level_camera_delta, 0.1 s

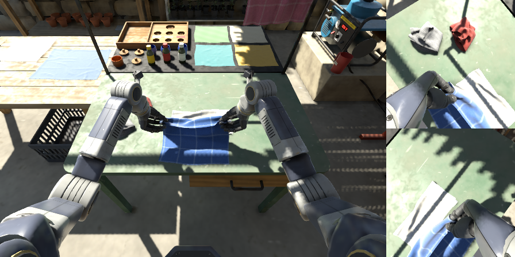R 117 583 495, -74 65 17, 67 72 20, 0, tips 16 46 123, 23 53 126, 3 46 125, -13 47 121, -28 49 109. L -115 585 496, 74 65 18, 67 -72 -19, 0, tips 16 -43 125, 22 -52 126, 7 -49 126, -13 -47 121, -28 -49 109. Base. Head 0 52. Camera 1495, 0 79 61, 100 0 0

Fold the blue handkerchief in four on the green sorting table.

R504509495499500500500t504531483i496476488m502492495r500500500l500500500 L504509497499500500501t504463480i497523489m497512493r500500500l500499500
